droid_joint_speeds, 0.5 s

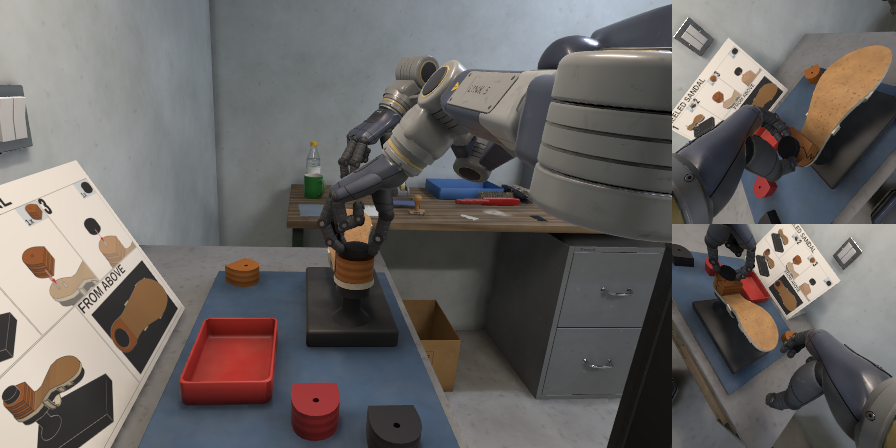R joints 80 66 -58 117 80 -91 -1, 407 -287 1079, 0 0 -100, 88 48 0, 69, tips 15 5 125, 24 89 125, 6 89 125, -10 40 67, -21 39 60. L joints 19 90 -87 105 57 -79 69, 459 -27 1037, -1 0 -100, -94 34 1, 31, tips 15 -24 124, 24 -70 125, 6 -70 125, -10 -42 57, -22 -42 51. Torso joints 611. Base. Camera 538 547 1252, -8 -95 -31, -100 7 4

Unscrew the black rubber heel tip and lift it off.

[0.00, 0.00, 0.00, 0.00, 0.00, 0.00, 0.00, 0.28, 0.000, 0.000, 0.000, 0.000, 0.000, 0.000, 0.000, 0.000, 0.000, 0.000, 0.000, 0.000, 0.000, 0.000, 0.000, -0.77, 0.28, -0.32, -0.71, 0.53, -0.96, 1.92, 0.83, 0.000, 0.000, 0.000, 0.000, 0.000, 0.000, 0.000, 0.000, 0.000, 0.000, 0.000, 0.000, 0.000, 0.000, 0.000, 0.000, 0.000, 0.000, 0.000]
